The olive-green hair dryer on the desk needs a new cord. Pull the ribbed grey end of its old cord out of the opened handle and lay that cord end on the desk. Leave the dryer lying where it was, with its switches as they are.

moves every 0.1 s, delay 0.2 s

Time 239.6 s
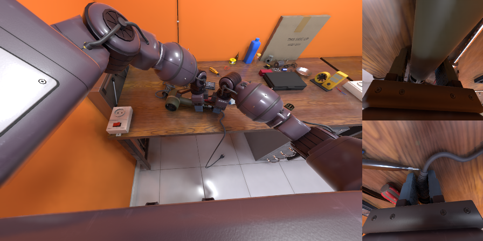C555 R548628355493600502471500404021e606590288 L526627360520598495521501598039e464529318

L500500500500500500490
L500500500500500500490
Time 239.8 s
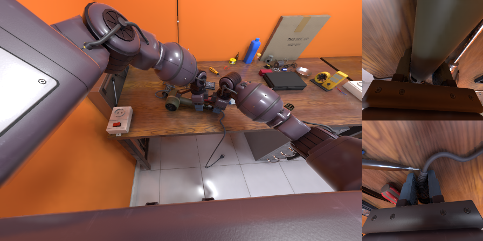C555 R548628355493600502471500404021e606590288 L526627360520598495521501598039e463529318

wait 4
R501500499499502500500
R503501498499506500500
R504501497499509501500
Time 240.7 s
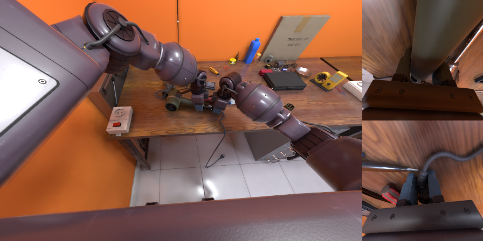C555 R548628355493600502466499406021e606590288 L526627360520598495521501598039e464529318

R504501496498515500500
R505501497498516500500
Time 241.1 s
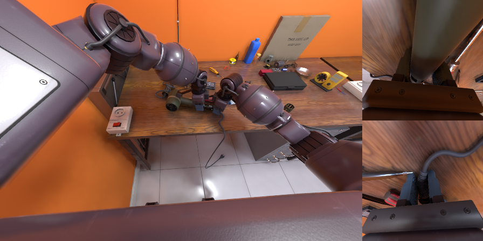C555 R548628353492600501450497413021e606592286 L527627360520598495521501598039e464529318

R505501499499515499500e494509494
R505501500499512499500e491511493
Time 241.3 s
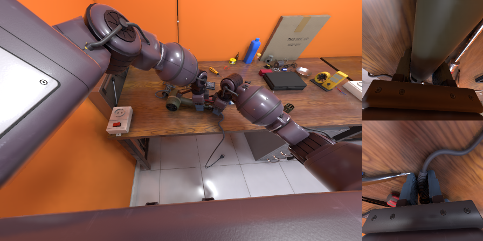C555 R548628352492600501443496418021e605593285 L527627360520598495521501598039e464530318

R505501501499509499500e490510493
R505501502500507499500e491508495
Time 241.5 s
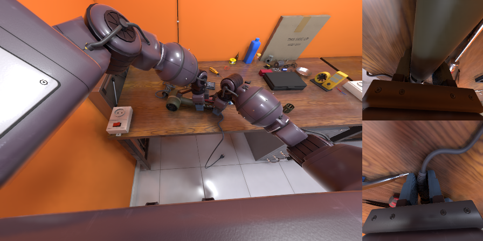C555 R548628352492600501437496423021e604595284 L527627360520598495521501598039e464530318

R505501501500507499500e492509495
R505502501500507499500e492509495
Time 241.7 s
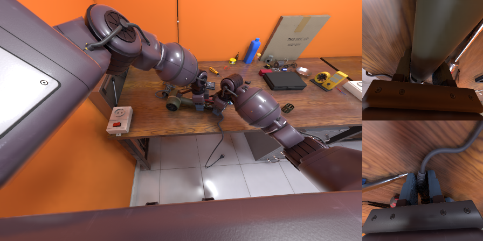C555 R548628352492600500434495425022e602597283 L527627360521598495521501598039e464530318

R505501501499507499500e492508495
Re494505496
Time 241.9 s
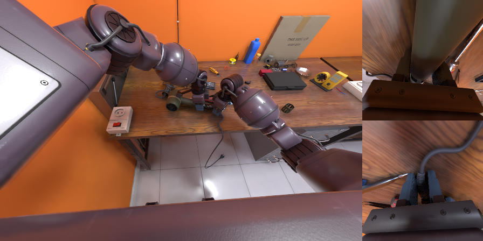C555 R548628352492600501433495426022e601598282 L527627360520598495521501598039e464530318

hold
hold
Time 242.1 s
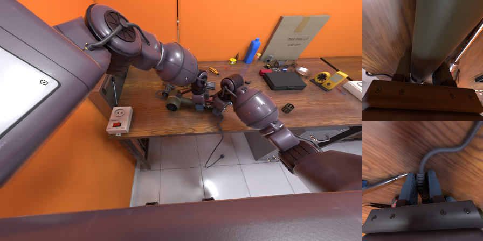C555 R548628352492600500431494427022e599600281 L527627360520598495521501598039e464530318

hold
R505501501500508499500e491508495
R505501501500512499500e481515491
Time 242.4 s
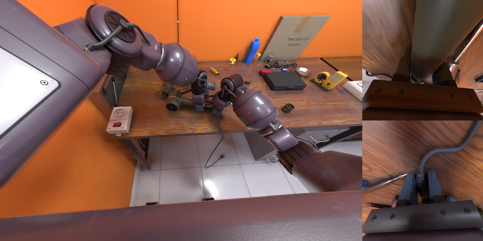C555 R548628352492600500431494428022e598601280 L527627360520598495521500598039e464530318

R505501500499514499500e475517489
R506501500499514499500e475515490
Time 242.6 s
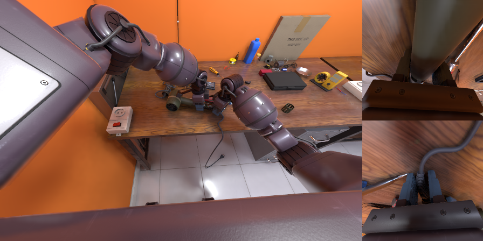C555 R548628352492600500430494429022e597602280 L527627360521598495521500598039e464530318

R507501500499512499500e480512492
R507502500499510498500e486508494
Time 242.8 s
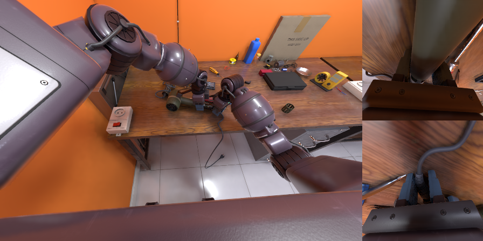C555 R548628351491600500425494434023e592605278 L527627360520598495521500598039e464530318

R507502500499508498500e492504497
hold
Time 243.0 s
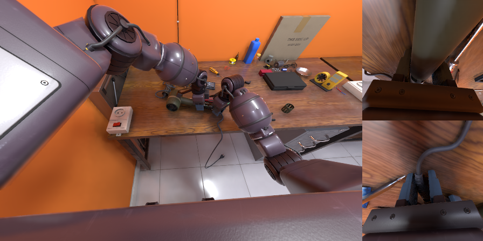C555 R549628351491600500422493438023e587608276 L527627360521598495521500598039e464530318

hold
hold
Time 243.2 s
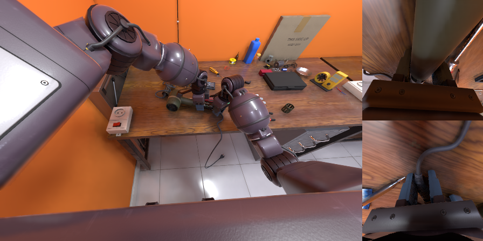C555 R549628351491600500420493440023e585609275 L527627360521598495521500598039e464530318

R506501500
R505500498
R504501495
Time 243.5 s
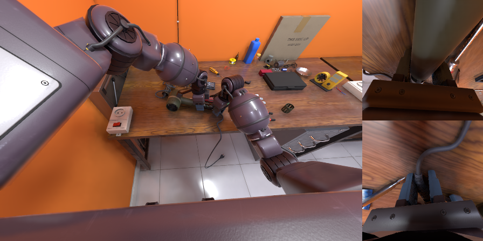C555 R549628351491600500420493441023e585609275 L527627360521598496521500598039e464530318

R503501494e497505493
R503501494
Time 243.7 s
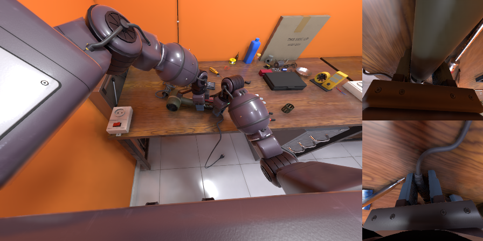C555 R549628350492600500419493441023e585609275 L527627360521598495522501598039e464530318

R504501495
hold
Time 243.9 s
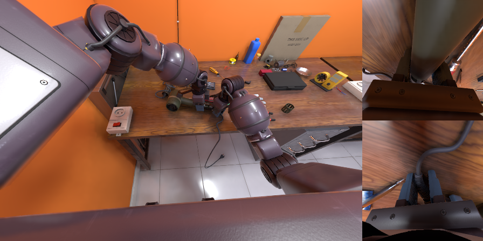C555 R548628349492600500419494442023e585610274 L527627359520598495523501597039e464530318

hold
hold
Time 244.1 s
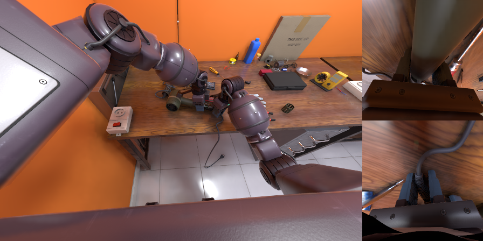C555 R548628349492600501419494442023e584610273 L527627359520598494524501597039e464529318

R505502500500498499500
R506502503500492499500
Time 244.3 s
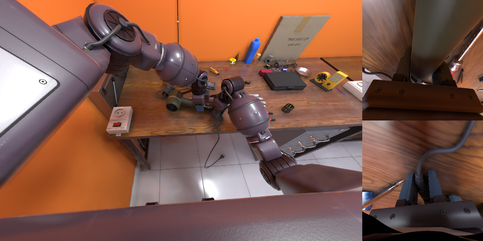C555 R548628348492600501419494442023e584610273 L527627359520598494524501597039e464529318

R507502506501487499500e516491507
R507501507501484499500e522487510
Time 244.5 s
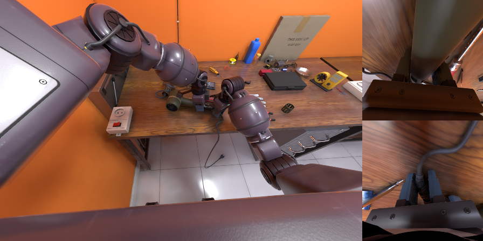C555 R549628349492600501423494437022e586609274 L527627359520598495523501597039e464530318

R506501507501483498500e521487510
R506501507502483498500e516488509
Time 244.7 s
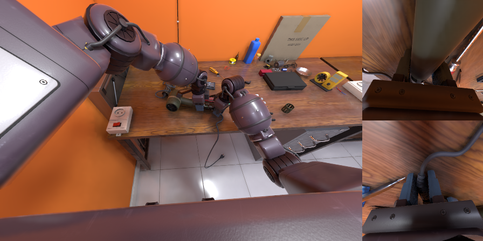C555 R549628350492600501431495428020e590607276 L527627360521598495521501598039e464530318

R505501506502481499500e518487508
R505501506502481499500e521484510
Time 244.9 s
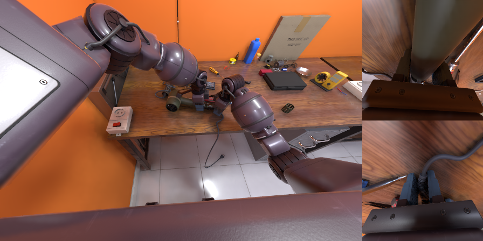C555 R550628351492600501438496422020e591606277 L527627360520598495520501598039e464529318

R505501506502480499500e519485509
R505501505502480499500
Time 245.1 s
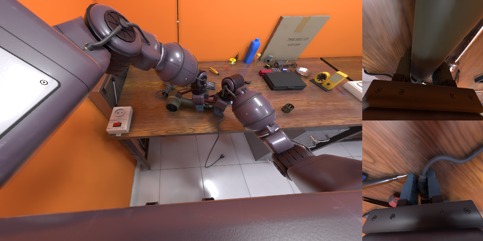C555 R550628353492600501448497414020e594603279 L527627360520598495520501598039e464530318

R505501505501480499500
R506501506500481499500e513486510
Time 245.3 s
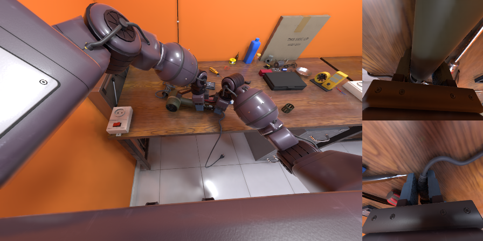C555 R550628354492600502460499408020e598600281 L527627360520598495520501598039e464529318

R507501507500482499500e517481512
R507501506500481499500e515482511
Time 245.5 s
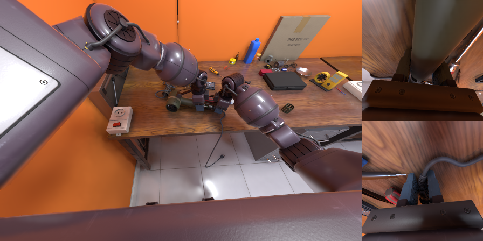C555 R550628355492600502471500404020e599599282 L527627360521598495519501598039e464529318

R507501506500480499500e509487509
R506501507500479499500
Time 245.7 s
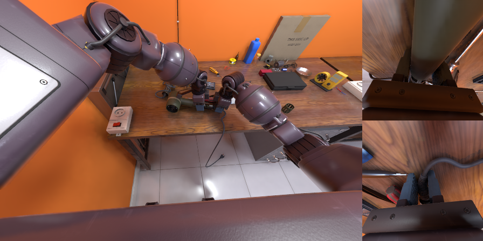C555 R551628357492600502479500402021e602595285 L527627360521598496516501599039e464529318

R506501508500480499500
R506501508501482498500
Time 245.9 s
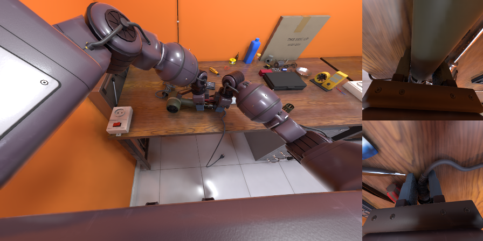C555 R551628358491600500490499401023e603593286 L527627360521598496515500599039e464529318

R506501507501484498500
R506501506501486499500
